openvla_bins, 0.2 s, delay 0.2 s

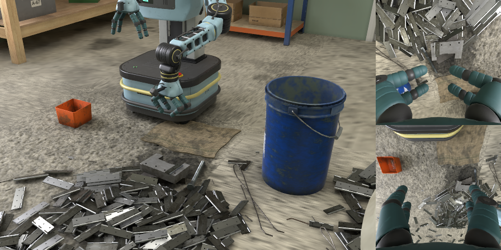R -227 -362 1591, 0 89 46, 87 22 -44, 112, tips 19 -66 131, 19 66 131, -19 66 131, -19 -66 131. L -60 -34 1423, 0 89 46, -77 -29 56, 33, tips 19 24 109, 19 -25 109, -19 -25 109, -19 25 109. Camera 909, 0 -89 -46

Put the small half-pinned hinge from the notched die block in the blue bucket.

128 141 135 128 128 128 255 128 128 128 128 128 128 128 128 128 128 128 128 128 140 134 128 128 128 76 128 128 128 128 128 128 128 128 128 128 128 128
